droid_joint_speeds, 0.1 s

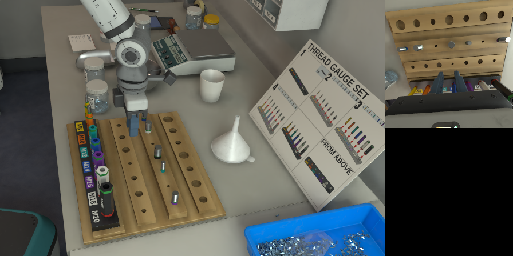R joints -2 36 110 1 35 -21, 564 15 133, -1 0 -100, 37 -93 -1, 26. Torso joints 518. Base. Camera 694 -756 782, 2 77 -63, 99 6 10

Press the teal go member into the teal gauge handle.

[0.16, 0.49, -0.70, 0.00, 0.21, -0.16, 0.77, 0.000, 0.000, 0.000, 0.00]
